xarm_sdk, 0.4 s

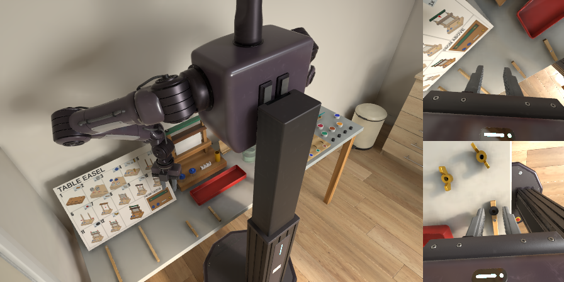R 103 -175 785, 1 0 -100, -100 0 -1, 32. L 253 240 932, -3 8 -100, -71 -70 -4, 36. Base. Camera -460 452 1797, 64 -39 -66, -57 -82 -7
right.set_servo_cartesian([103.4, -174.6, 785.0, -179.7, 0.0, -89.7])
right.set_gripper_position(246)
left.set_servo_cartesian([253.3, 239.8, 931.6, -177.9, 4.5, -45.2])
left.set_gripper_position(277)
base.move(0.0, 0.0, 0.0)

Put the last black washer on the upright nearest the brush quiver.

right.set_servo_cartesian([103.6, -175.0, 779.0, -179.7, 0.1, -89.7])
left.set_servo_cartesian([253.4, 239.9, 931.5, -177.8, 4.5, -45.1])
